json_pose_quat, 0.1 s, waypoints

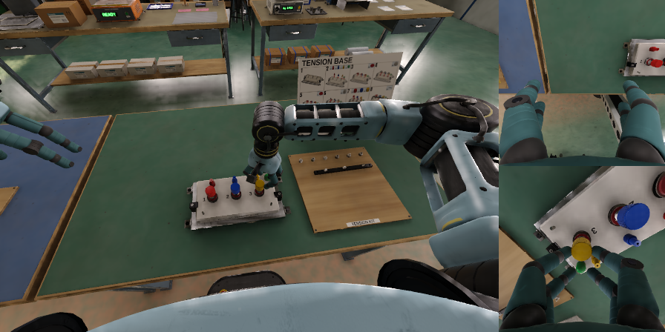R 407 -88 96, 0 0 -100, 56 83 -1, 25, tips 18 -20 132, 19 21 132, -19 16 131, -19 -17 131. L 378 362 310, 0 0 -100, 0 -100 0, 112, tips 19 66 131, 19 -66 131, -19 -66 131, -19 66 131. Base. Camera 125 -8 570, 57 -8 -82, -13 -99 0
{"right": {"position": [0.407, -0.088, 0.096], "rotation": [0.001, -0.291, -0.957, 0.003], "gripper": 0.025, "thumb": [0.018, -0.020, 0.132], "index": [0.019, 0.021, 0.132], "middle": [-0.019, 0.016, 0.131], "ring": [-0.019, -0.017, 0.131]}, "left": {"position": [0.378, 0.362, 0.310], "rotation": [0.000, 1.000, 0.000, -0.001], "gripper": 0.112, "thumb": [0.019, 0.066, 0.131], "index": [0.019, -0.066, 0.131], "middle": [-0.019, -0.066, 0.131], "ring": [-0.019, 0.066, 0.131]}, "base": [0.000, 0.000, 0.000]}

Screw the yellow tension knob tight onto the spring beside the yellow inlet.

{"right": {"position": [0.406, -0.088, 0.096], "rotation": [0.001, -0.296, -0.955, 0.003], "gripper": 0.002, "thumb": [0.018, -0.006, 0.127], "index": [0.019, 0.001, 0.124], "middle": [-0.019, -0.001, 0.123], "ring": [-0.019, 0.001, 0.123]}, "base": [0.000, -0.001, 0.000]}
